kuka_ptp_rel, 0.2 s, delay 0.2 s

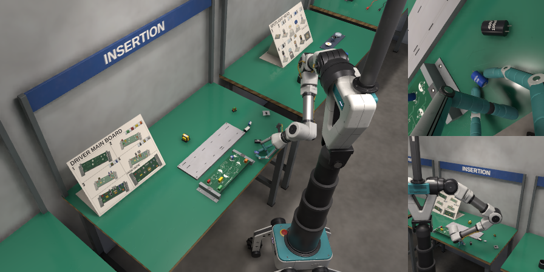R joints -11 60 -75 121 -35 -78 -57, 244 -307 19, 55 -29 -78, -69 37 -62, 49, tips 0 53 154, 17 10 200, -18 10 200. Torso joints 525. Base. Camera 578 1031 1513, -3 -70 -71, -100 4 0

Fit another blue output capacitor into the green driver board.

PTP_REL {A1 0.02, A2 0.08, A3 0.04, A4 -0.01, A5 0.03, A6 0.07, A7 0.04}
GRIP(49.3)
